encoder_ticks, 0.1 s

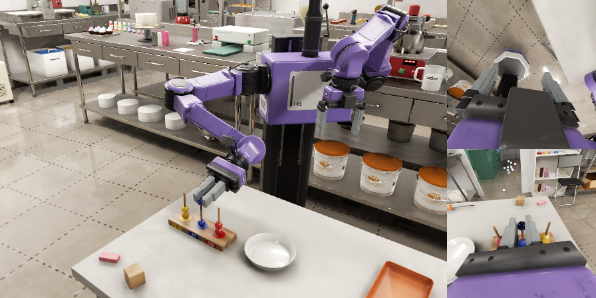R joints 90 67 75 106 -137 -102 -53, 610 -461 100, 64 -71 -29, -71 -69 13, 19. L joints 144 -10 45 71 8 -91 75, 482 -66 210, 0 0 -100, 0 -100 0, 94. Torso joints 638. Camera 1368 -522 595, -89 13 -43, 14 99 1
3069,2806,2905,3260,490,890,1447,19,3688,1929,2561,2858,2144,1010,2897,94,638

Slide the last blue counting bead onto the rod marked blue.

3044,2791,2881,3241,462,903,1485,13,3688,1929,2561,2858,2144,1010,2897,94,638
